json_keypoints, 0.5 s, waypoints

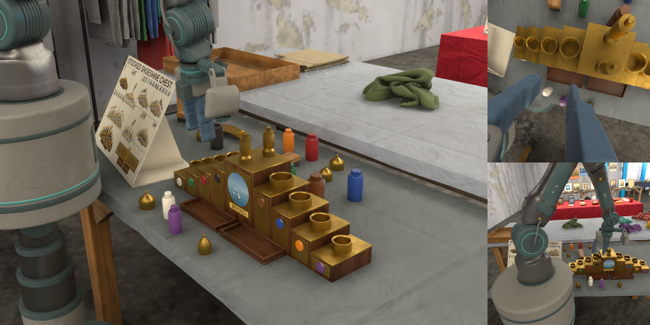R 364 -294 935, 15 12 -98, 13 -99 -10, 47. Base. Camera -52 -1373 1340, 39 84 -38, 90 -43 -3
{"arm": {"points": [346.3, -309.0, 1052.4, 359.4, -261.5, 938.0, 368.3, -327.3, 931.2]}, "base": [0.0, 0.0, 0.000]}

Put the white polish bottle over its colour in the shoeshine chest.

{"arm": {"points": [266.2, -266.7, 911.9, 279.7, -212.4, 800.7, 322.2, -263.9, 800.7]}}
